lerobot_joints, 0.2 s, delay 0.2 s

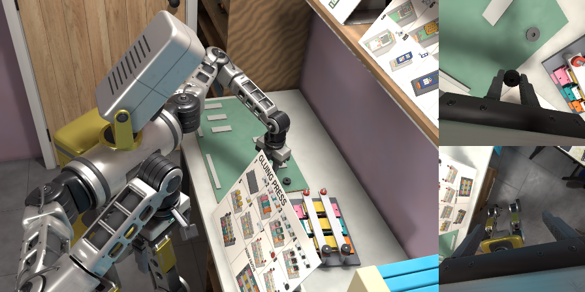R joints 107 41 -64 117 -59 115 -94, 306 -150 419, 0 0 -100, 0 -100 0, 110. L joints 91 115 -114 120 -102 71 89, 212 482 101, 0 0 -100, 99 -14 0, 29. Torso joints 465. Base. Camera 710 -574 1211, -42 62 -66, 80 60 5
{"right_j1.pos": 107.2, "right_j2.pos": 41.2, "right_j3.pos": -64.4, "right_j4.pos": 117.3, "right_j5.pos": -58.9, "right_j6.pos": 114.9, "right_j7.pos": -93.8, "right_grip.pos": 100, "left_j1.pos": 91.5, "left_j2.pos": 114.9, "left_j3.pos": -114.0, "left_j4.pos": 120.3, "left_j5.pos": -102.2, "left_j6.pos": 70.9, "left_j7.pos": 89.4, "left_grip.pos": 26, "t1.pos": 464.9, "forward.pos": 0.0, "left.pos": 0.0, "turn_left.pos": 0.0}

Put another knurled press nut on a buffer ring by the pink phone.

{"right_j1.pos": 107.2, "right_j2.pos": 41.2, "right_j3.pos": -64.3, "right_j4.pos": 117.3, "right_j5.pos": -58.9, "right_j6.pos": 114.9, "right_j7.pos": -93.8, "right_grip.pos": 100, "left_j1.pos": 91.7, "left_j2.pos": 97.9, "left_j3.pos": -109.2, "left_j4.pos": 105.0, "left_j5.pos": -94.8, "left_j6.pos": 73.2, "left_j7.pos": 72.8, "left_grip.pos": 17, "t1.pos": 464.9, "forward.pos": 0.0, "left.pos": 0.0, "turn_left.pos": 0.0}
